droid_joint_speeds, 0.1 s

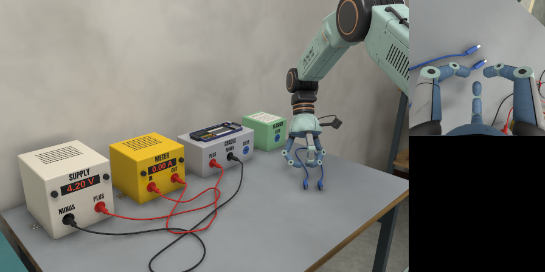R joints 29 51 73 9 79 -111, 422 -223 50, -39 33 -86, 27 93 23, 27, tips 0 -22 132, 18 11 133, -18 11 133. Torso joints 276. Base. Camera -104 636 514, 69 -62 -36, -67 -74 0

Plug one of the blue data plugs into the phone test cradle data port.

[0.01, -0.01, 0.04, 0.01, -0.03, -0.13, 0.81, 0.000, 0.000, 0.000, 0.000, 0.000, 0.000, 0.000, 0.000, 0.000, 0.000, 0.000, 0.000, 0.00]
